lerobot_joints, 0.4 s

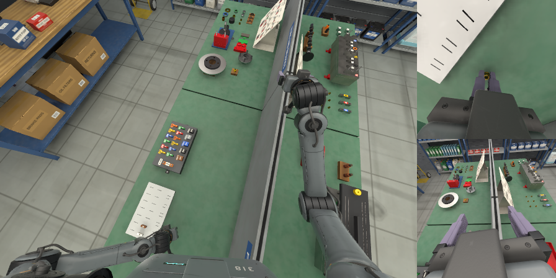R joints 25 21 -11 105 0 -70 21, 684 -314 511, 85 -19 -49, -16 -98 9, 94. L joints -12 48 -79 105 7 -56 94, 23 195 28, 0 0 -100, 29 -96 0, 12. Torso joints 717. Base. Camera 216 3 974, 36 2 -93, 6 -100 0
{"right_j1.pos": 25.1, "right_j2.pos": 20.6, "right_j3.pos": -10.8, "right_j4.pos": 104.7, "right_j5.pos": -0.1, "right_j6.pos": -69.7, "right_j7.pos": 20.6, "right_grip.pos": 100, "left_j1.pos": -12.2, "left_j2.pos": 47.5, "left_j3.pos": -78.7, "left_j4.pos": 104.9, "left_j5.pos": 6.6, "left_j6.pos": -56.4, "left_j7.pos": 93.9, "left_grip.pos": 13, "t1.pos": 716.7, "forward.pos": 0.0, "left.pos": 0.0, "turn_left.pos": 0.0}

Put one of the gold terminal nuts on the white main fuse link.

{"right_j1.pos": 25.2, "right_j2.pos": 20.5, "right_j3.pos": -10.7, "right_j4.pos": 104.7, "right_j5.pos": -0.1, "right_j6.pos": -69.8, "right_j7.pos": 20.6, "right_grip.pos": 100, "left_j1.pos": -14.8, "left_j2.pos": 50.7, "left_j3.pos": -72.6, "left_j4.pos": 112.3, "left_j5.pos": 2.8, "left_j6.pos": -60.1, "left_j7.pos": 101.3, "left_grip.pos": 0, "t1.pos": 716.2, "forward.pos": -0.1, "left.pos": 0.1, "turn_left.pos": 0.0}
